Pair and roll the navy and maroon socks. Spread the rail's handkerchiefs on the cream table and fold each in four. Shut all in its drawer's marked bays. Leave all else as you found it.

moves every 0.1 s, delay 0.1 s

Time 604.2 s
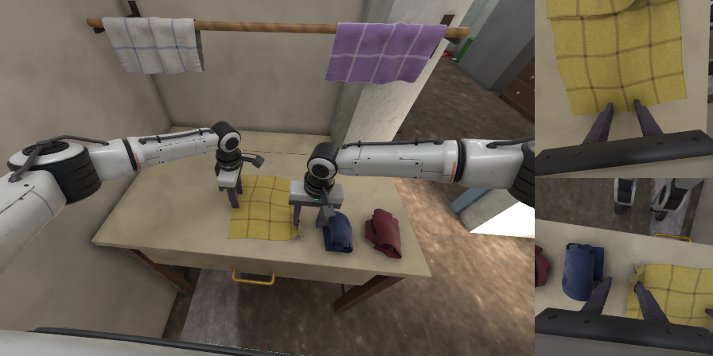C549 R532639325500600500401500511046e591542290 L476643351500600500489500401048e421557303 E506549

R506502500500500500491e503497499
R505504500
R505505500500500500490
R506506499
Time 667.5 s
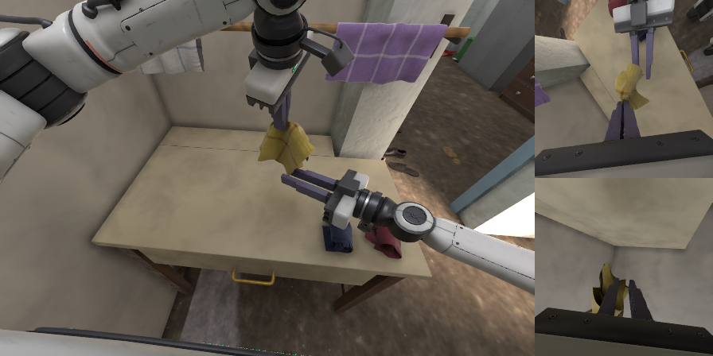C549 R513592335420514559441500419022e624569247 L509563345508592539452537421003e433524308 E506549

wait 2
R499501502
R498502504500500501478
R498501503
hold
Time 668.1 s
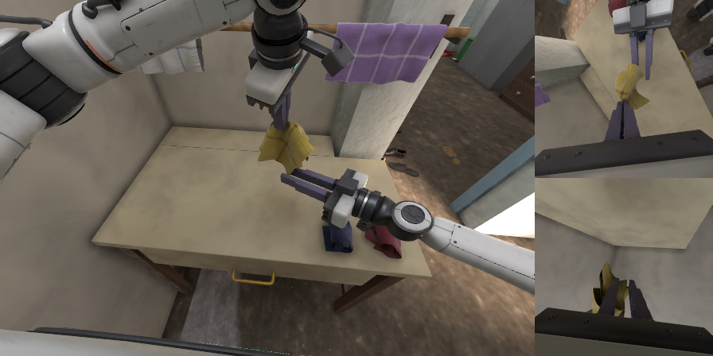C549 R513592336420514559441500419022e623570248 L509563345508592539452537421003e433524308 E506549

hold
hold
hold
hold
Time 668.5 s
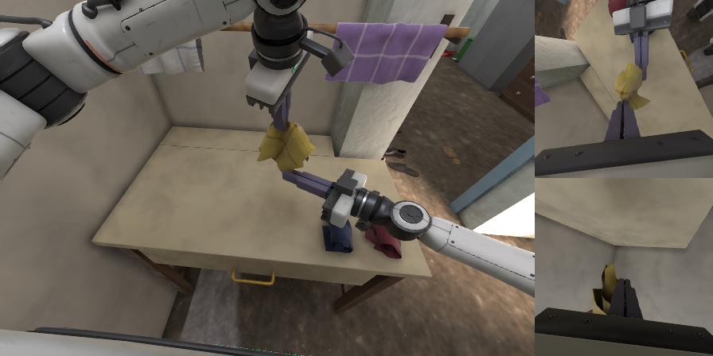C549 R513592336420514559441500419002e623571248 L509563345508592539452537421003e433524308 E506549

hold
hold
hold
hold
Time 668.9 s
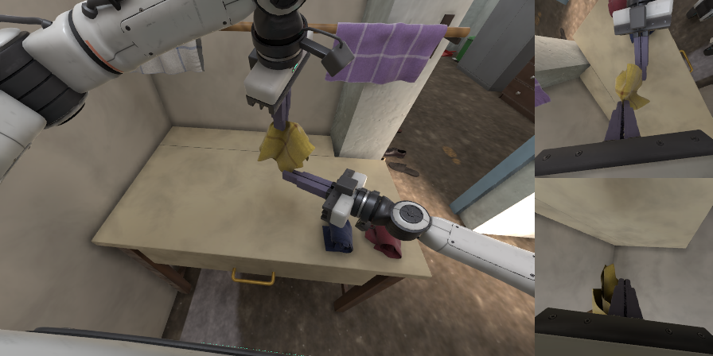C549 R513592336420514559441500419002e623571248 L509563345508592539452537421003e433524308 E506549

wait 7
Re499502499
Re498506497
R499499499500500499500e496511494
R500497497501500496500e497512490 L499501501500500499500
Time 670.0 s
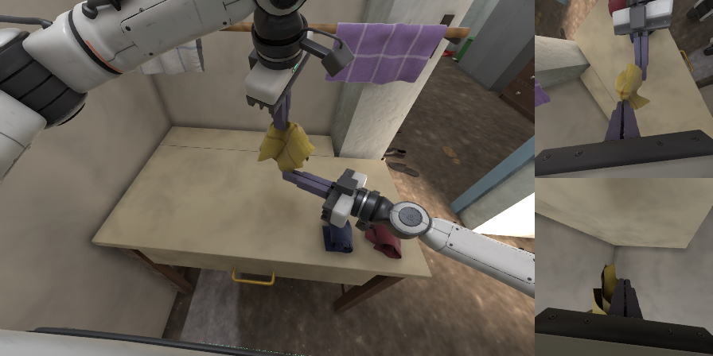C549 R513592336420514559441500419002e622572247 L509563345508592539452537421003e433524308 E506549

R505496498502501493500e498511488 L497501501
R509495499503502490500e499509488 L496502501499499498500
R509492498505502489500e499506491 L497502502498499498500
R510490498505502487500 L496503502498500498500
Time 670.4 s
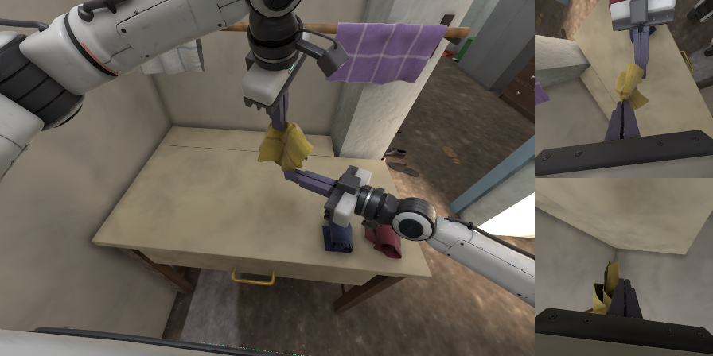C549 R514591335422518559441506420002e621576243 L509564345509592538452538421003e432525308 E506549

R510489498505502486500 L496503502499500497500
R510488498506502486500 L496503502499500497500
R510487499506501485500 L496503502498499497500
R511486499505501484500 L496503501498499496500
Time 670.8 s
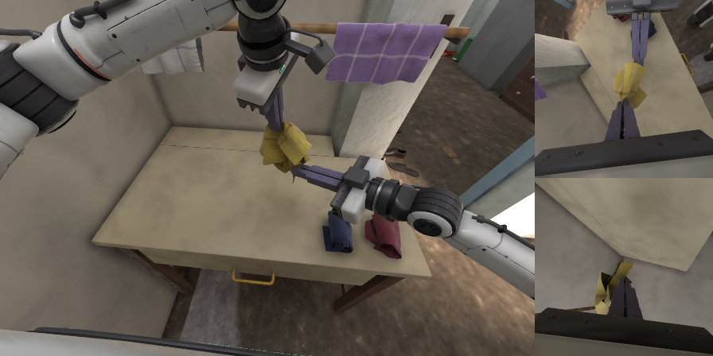C549 R519586334429530564442526423002e622576241 L507565346513592536455538419003e428527307 E506549

R510485499504500483500 L495503502499499496500
R510484499503499483500 L495503502499499496500
R510483499502499483500 L496502502499499496500
R510483500502499484500 L497502501499498496500
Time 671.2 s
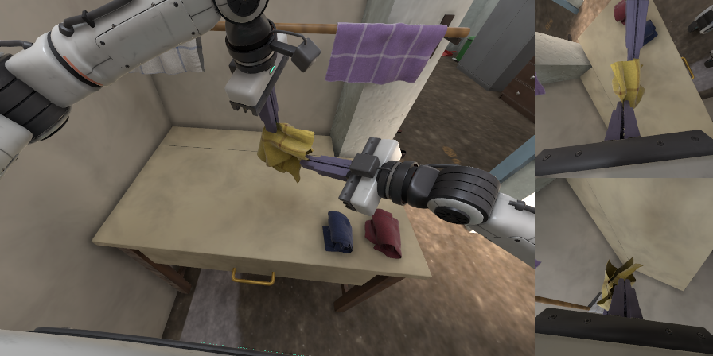C549 R524579333439543567451545426002e624570246 L505566347518592534458538418003e424529307 E506549

R510483501503499484500 L497502501499498496500
R510483502503499484500 L497502502499499496500
R509483502502500485500 L497502502500499496500
R508484502501500487500 L497502501500499497500
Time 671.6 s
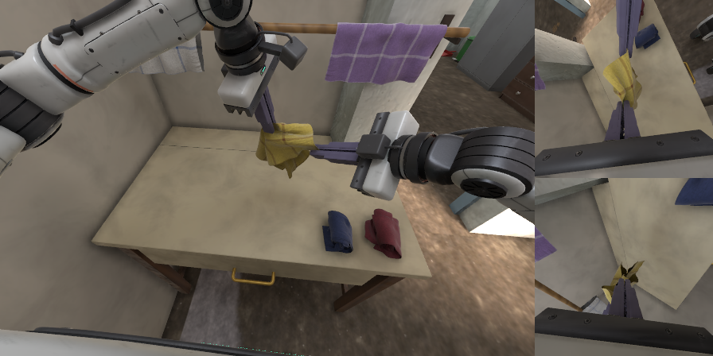C549 R528571334450554568464559427002e623563254 L504567348523592533463540416003e420532306 E506549

R507485502502499488500 L498502501499499497500
R506486502502499490500 L498501501499499497500
R506489502501500491500 L498501501
R503494501 L499501500500500499500
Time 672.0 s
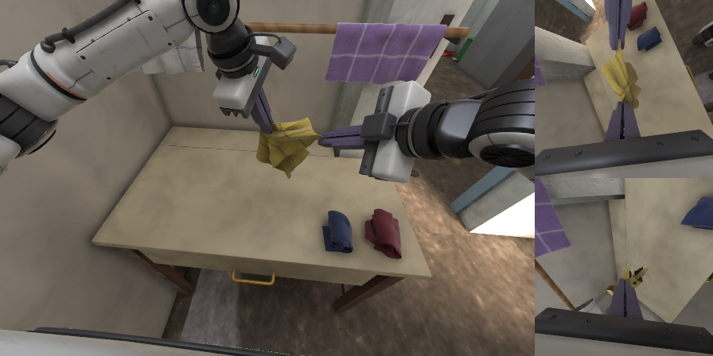C549 R531565334460561569477566429002e621556262 L503568348527591533466541415003e417534305 E506549

hold
R501500500501500500500
hold
hold
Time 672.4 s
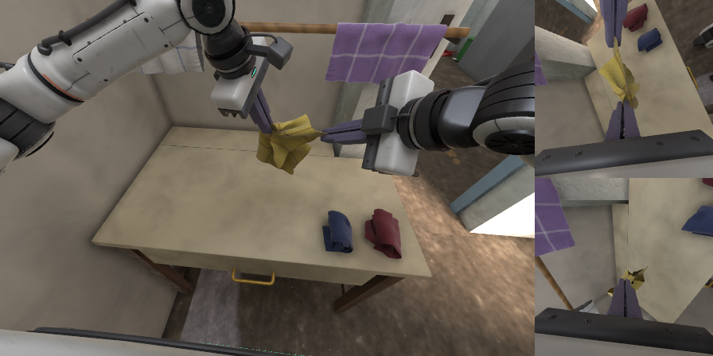C549 R532563335463562569479567429002e620555264 L502568348528590533467541415003e417534305 E506549

hold
hold
hold
hold
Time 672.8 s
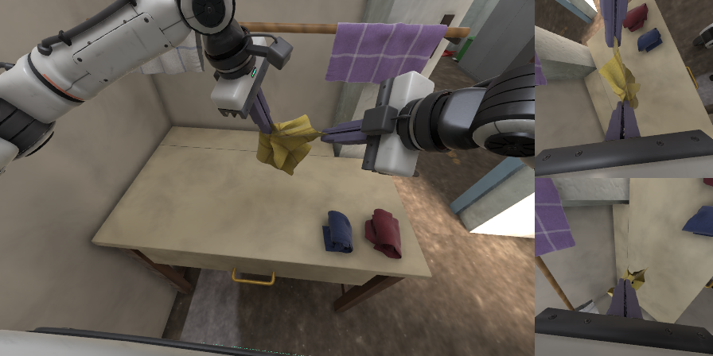C549 R532563335463562569479567429002e620555264 L502568348528590532467541415003e417534305 E506549

hold
L499500501500500501512
L497499501500500501527
L497498500
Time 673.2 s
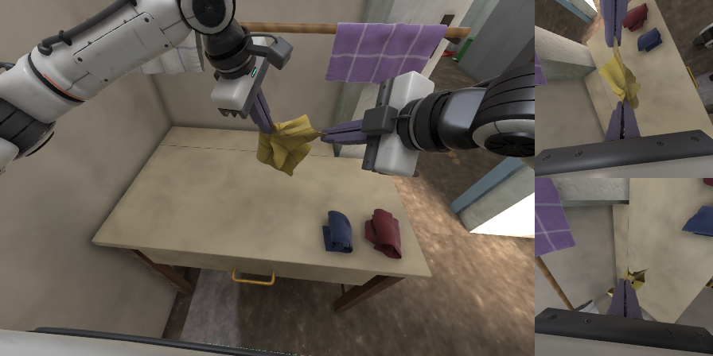C549 R532563335463562569479567429002e620555264 L502568348528591532466541415003e417534305 E506549

R500499500 L497498500
L498499500
hold
hold
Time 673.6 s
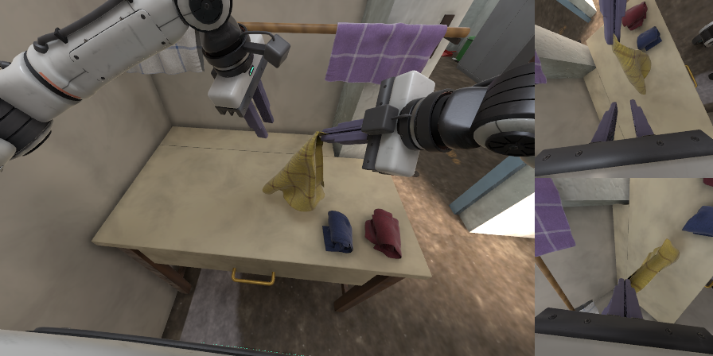C549 R532563335463562569479567429002e620554264 L501568348527591532466541415030e416534305 E506549

hold
hold
hold
hold
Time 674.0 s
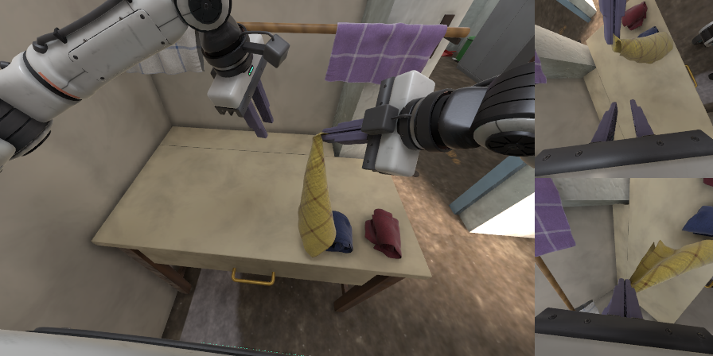C549 R532563335463562569479567429002e620554264 L501568348527591532466541415030e416534305 E506549

hold
hold
hold
hold
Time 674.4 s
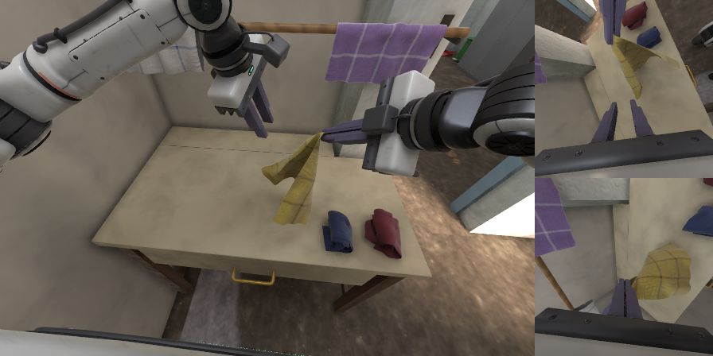C549 R532563335463562569479567429002e620554264 L501568348527591532466541415030e416534305 E506549

hold
hold
hold
hold
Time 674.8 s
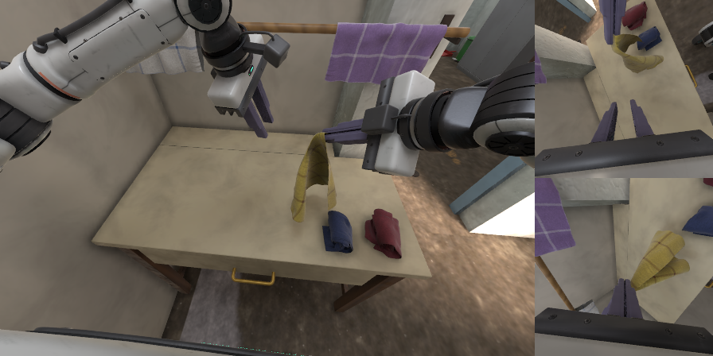C549 R532563335463562569479567429002e620554264 L501568348527591532466541415030e416534305 E506549

hold
hold
hold
hold
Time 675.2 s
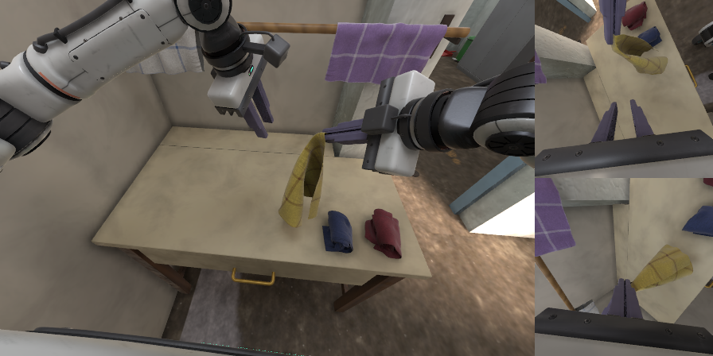C549 R532563335463562569479567429002e620554264 L501568348527591532466541415030e416534305 E506549

hold
hold
hold
hold
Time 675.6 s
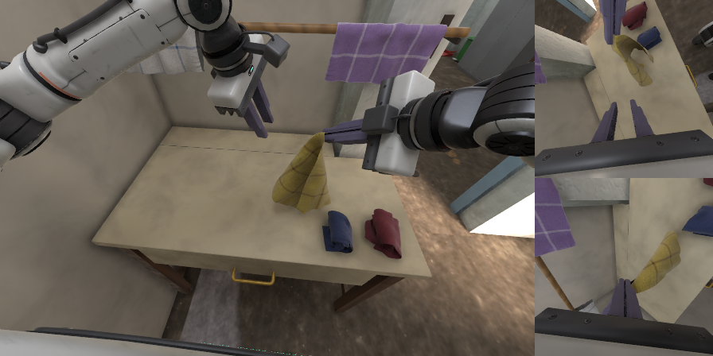C549 R532563335463562569479567429002e620554264 L501568348527591532466541415030e416534305 E506549

hold
hold
hold
hold
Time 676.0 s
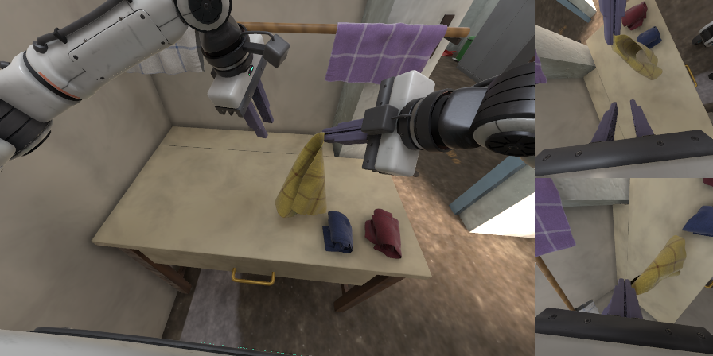C549 R532563335463562569479567429002e620554264 L501568348527591532466541415030e416534305 E506549

hold
hold
hold
hold
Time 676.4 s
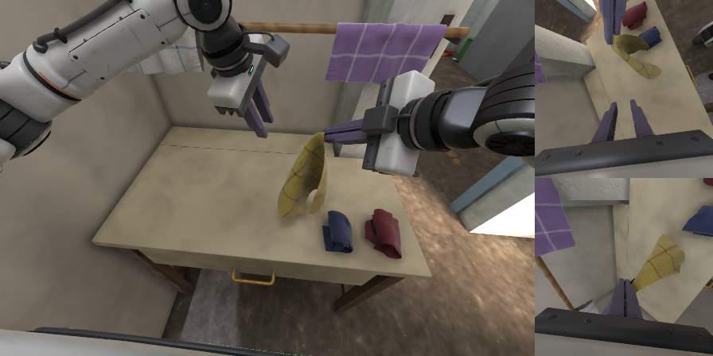C549 R532563335463562569479567429002e620554264 L501568348527591532466541415030e416534305 E506549

hold
hold
hold
hold
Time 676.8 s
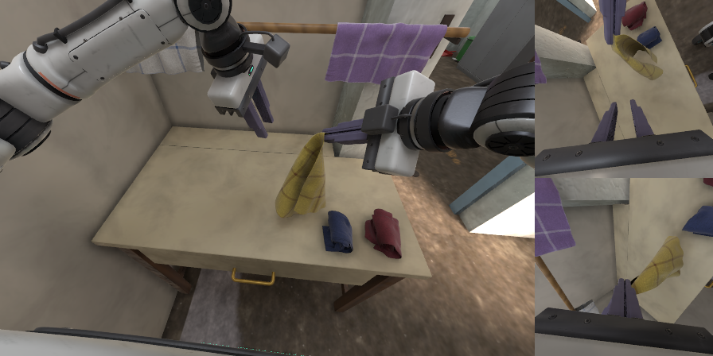C549 R532563335463562569479567429002e620554264 L501568348527591532466541415030e416534305 E506549

hold
hold
hold
hold
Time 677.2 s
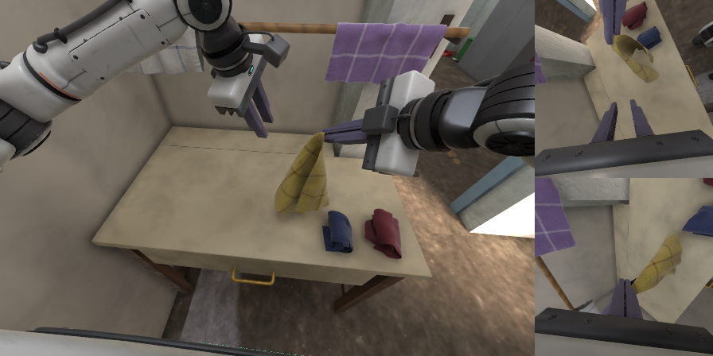C549 R532563335463562569479567429002e620554264 L501568348527591532466541415030e416534305 E506549

hold
hold
hold
hold
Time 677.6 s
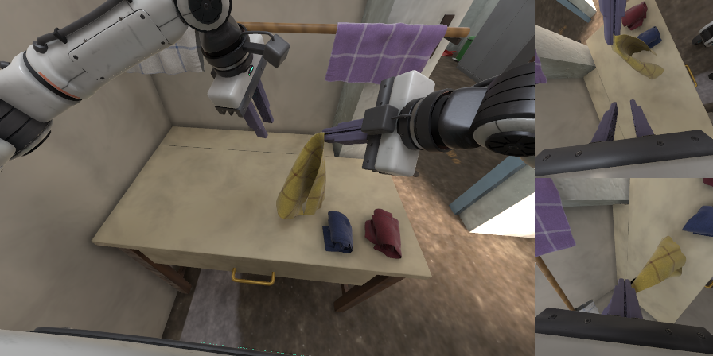C549 R532563335463562569479567429002e620554264 L501568348527591532466541415030e416534305 E506549

hold
hold
hold
hold
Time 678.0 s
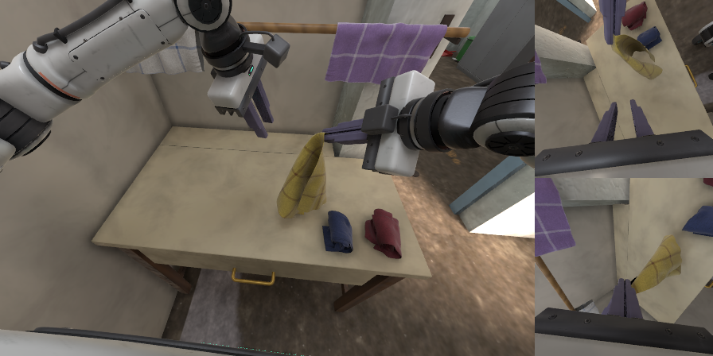C549 R532563335463562569479567429002e620554264 L501568348527591532466541415030e416534305 E506549

hold
hold
hold
hold
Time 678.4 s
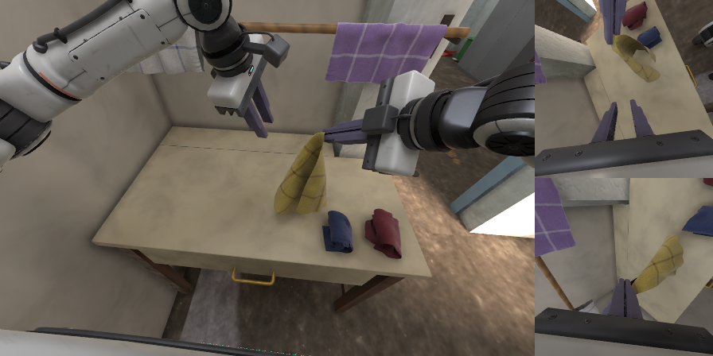C549 R532563335463562569479567429002e620554264 L501568348527591532466541415030e416534305 E506549

hold
hold
hold
hold
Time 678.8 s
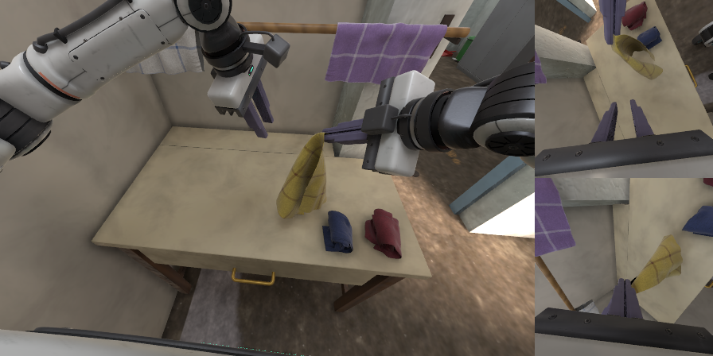C549 R532563335463562569479567429002e620554264 L501568348527591532466541415030e416534305 E506549

hold
hold
hold
hold
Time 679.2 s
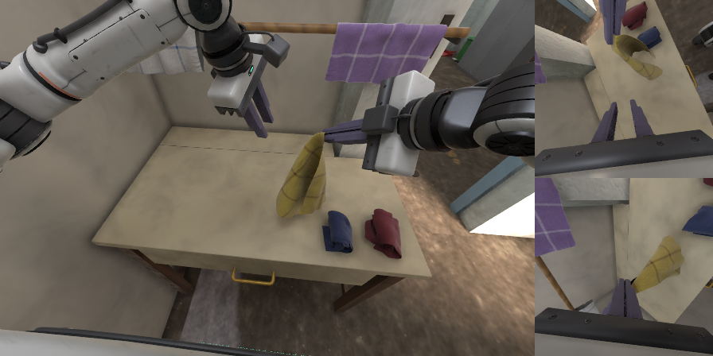C549 R532563335463562569479567429002e620554264 L501568348527591532466541415030e416534305 E506549

hold
hold
hold
hold
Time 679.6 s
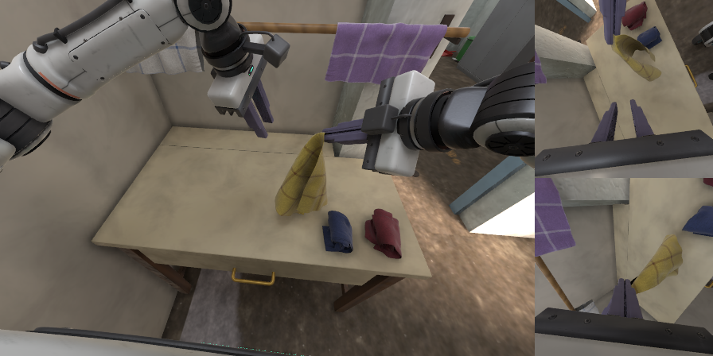C549 R532563335463562569479567429002e620554264 L501568348527591532466541415030e416534305 E506549

hold
hold
hold
hold
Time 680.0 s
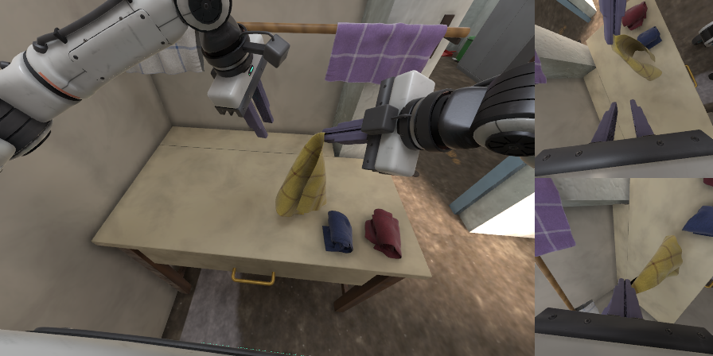C549 R532563335463562569479567429002e620554264 L501568348527591532466541415030e416534305 E506549

hold
hold
hold
hold
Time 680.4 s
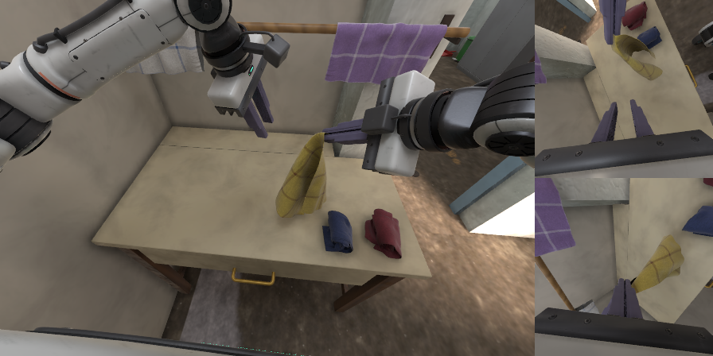C549 R532563335463562569479567429002e620554264 L501568348527591532466541415030e416534305 E506549

hold
hold
hold
hold
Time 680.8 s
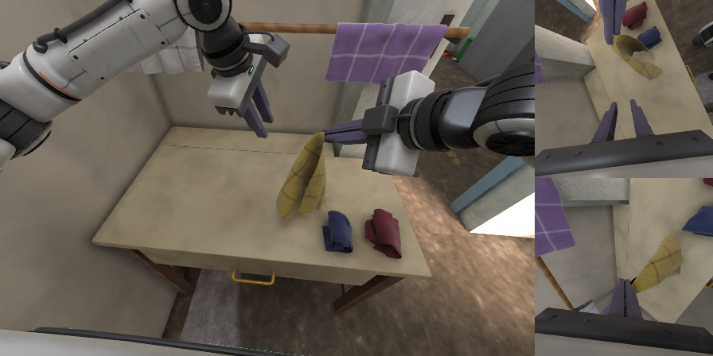C549 R532563335463562569479567429002e620554264 L501568348527591532466541415030e416534305 E506549

hold
hold
hold
hold
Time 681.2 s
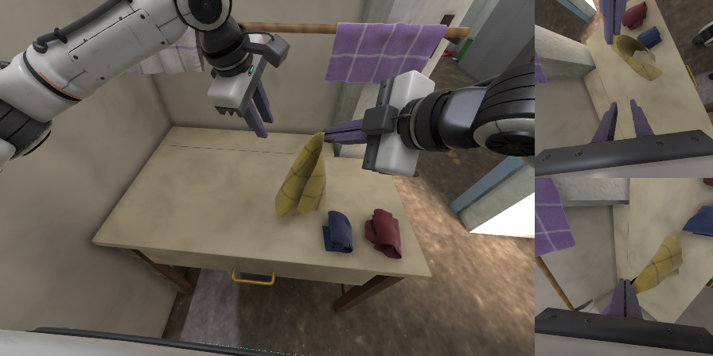C549 R532563335463562569479567429002e620554264 L501568348527591532466541415030e416534305 E506549

hold
hold
R500498501501498497500
R500495502501495494500 L499500500501500499500
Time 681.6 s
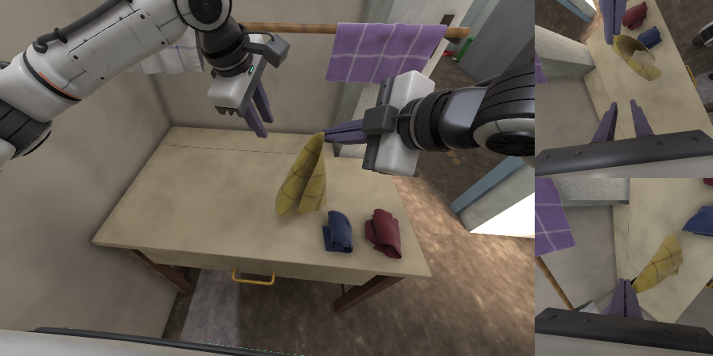C549 R532563335463562569480568429002e620554264 L501568348527591532466541415030e416534305 E506549

R499494503502494493500 L499500500502501498500
R499493503503494492500 L499500500502501498500
R499492504503494492500 L499501500502501499500
R500492504502493491500 L499501500503501499503
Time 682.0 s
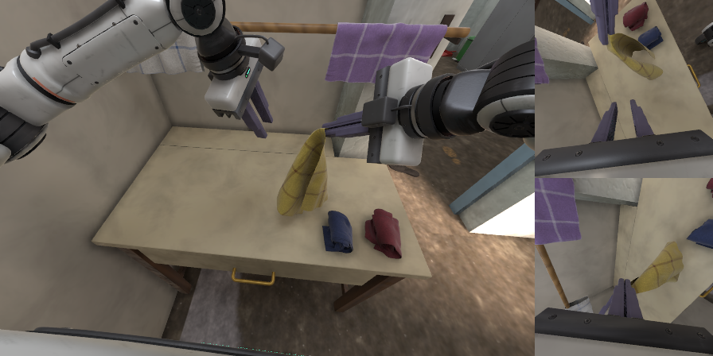C549 R532560336464564568494572430002e619552266 L501568348530589534466543417030e414535304 E506549

R500492504503492490500 L499501500503501498500
R499491505504492490500 L499501499503501498500
R499491505503492489500 L499502498503501498500
R500491505503492488500 L499502498503501498500
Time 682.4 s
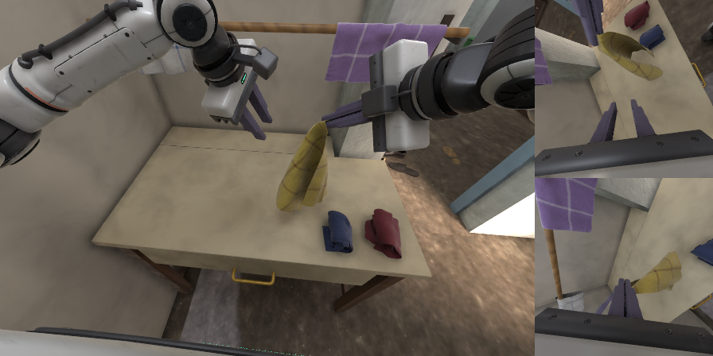C549 R532557338466566567513574434002e618547270 L500568348532587538466548419033e411536303 E506549

R500490506504491488500 L499502498502501498500
R500490506504490488500 L500502498503502498500
R501490507504490488500 L500503498503502498503
R500490507504491487500 L500504497503501498500
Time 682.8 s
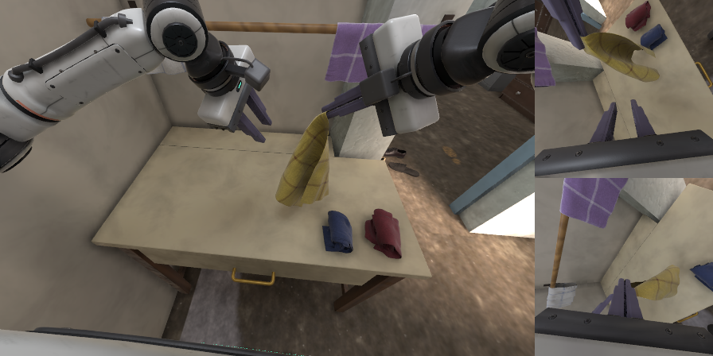C549 R532552341469569566536573441002e615542273 L500569347536584541466553422033e408538301 E506549

R500490507504490487500 L500504497503500496500
R500489507504489487500 L499505497503499495500
R500489508504489487500 L501506496502495492500
R501489509503489486500 L502508496502491489500
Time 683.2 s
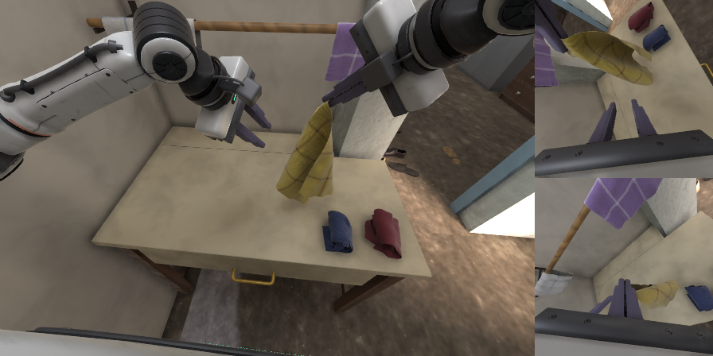C549 R532548344473571565559566453002e612537276 L500571346541579545471558424036e404541299 E506549

R501488509502488486500 L503511495501490487500
R501488510502488486500 L504513493501490486500
R501488510503488486500 L504515493501490486500
R501489510503488487500 L504516493501490487500
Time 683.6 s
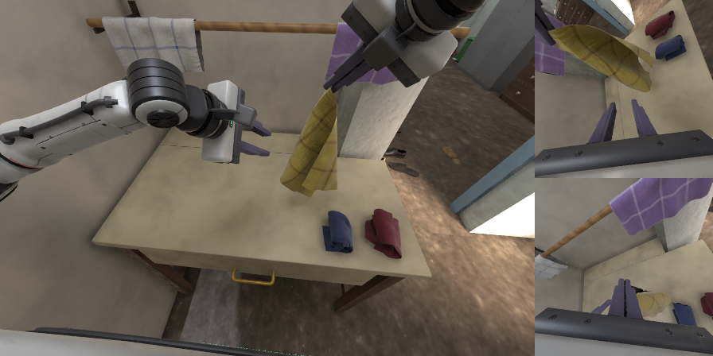C549 R532543348477574563579552468002e609531279 L501576343548569554495563423036e398549295 E506549

R502490510503488487500 L504515493501490487500
R501491509503488486500 L505514493501490487500e496522489
R501493507503488486500 L505512494501490486500e498523488
R501494506502488487500 L505510495501490486500e499523488
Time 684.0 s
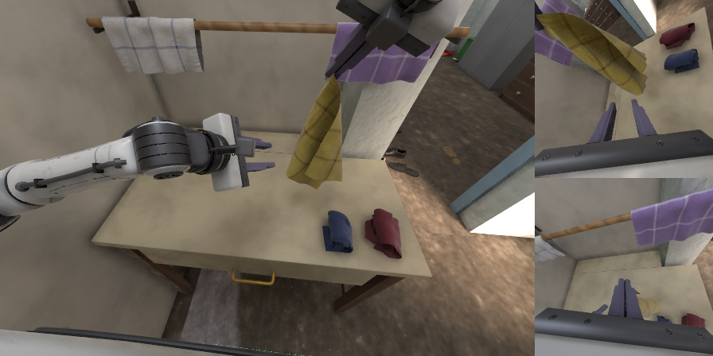C549 R533538352481576562592535486002e605525282 L503583340552558562520563425036e396559289 E506549

R501495505502489488500 L504509496499492486500
R500497504502489489500 L505508495496494485500
R500498504502489490500 L504507496495495484500
R500497504501489490500 L505507496495496484500
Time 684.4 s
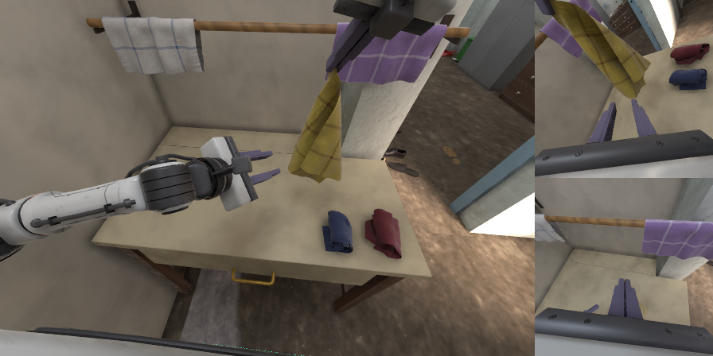C549 R533537355484577561598518503002e602522283 L506587338557548567542553426036e395569283 E506549

R500497503501490491500 L505507497496496485500
R500498503502490491500 L505506497496495485500
R501498503502490491500 L505505497496495486500
R501498502501490491500 L504504497496496486500
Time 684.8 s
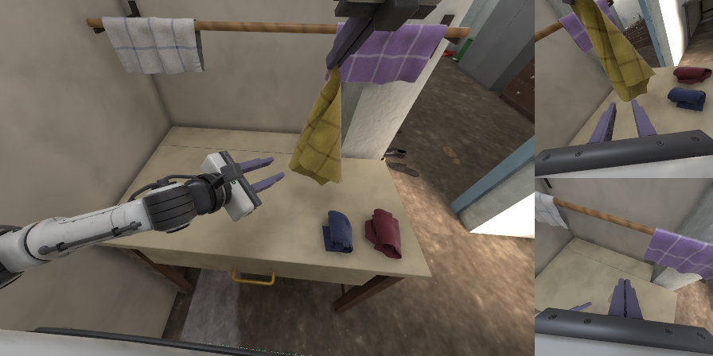C549 R533536356485578560598504519002e601520283 L508589336562539568558536427036e393577276 E506549

R500499502501491492500 L504503497496496487500
R500499502501492492500 L504504497497496488500
R500499502501492492500 L504503498497496488500
R500499501501492493500 L503503499497497488500
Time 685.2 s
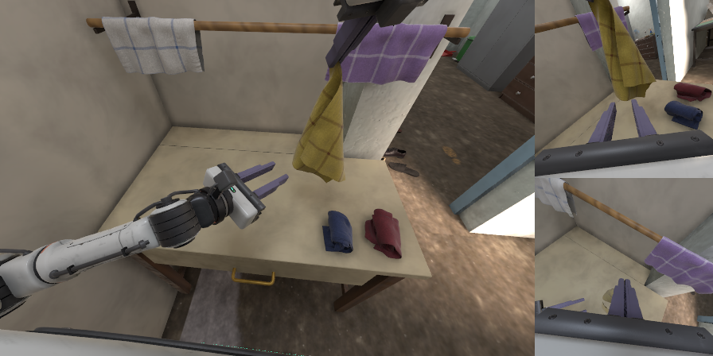C549 R534535357487579559594491532002e599518284 L509591335565530570568519429036e395585269 E506549

R500499500501493494500 L503502499497497489500
R501500500501493494500 L503502499497497491500
R501500501501494494500 L503501499498497492500
R500500501501495495500 L502501499498498492500
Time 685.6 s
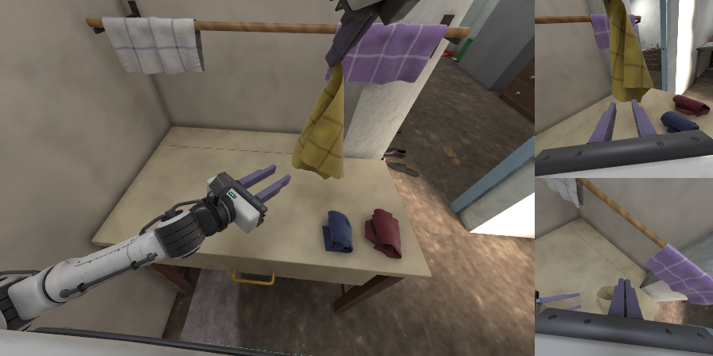C549 R534535357488580559589481542002e599517284 L511592335566524572573505432036e397591262 E506549

R499500500500497497500 L501501500
L500500500500499499500
L500500500
hold
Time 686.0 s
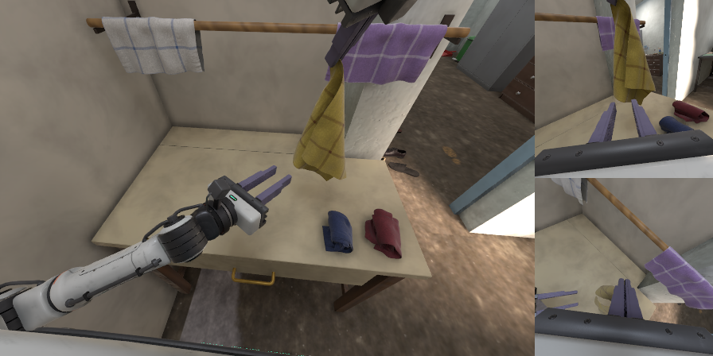C549 R533535357489580559586478546002e598516284 L511592335566521573574500433036e399594258 E506549

hold
hold
hold
hold
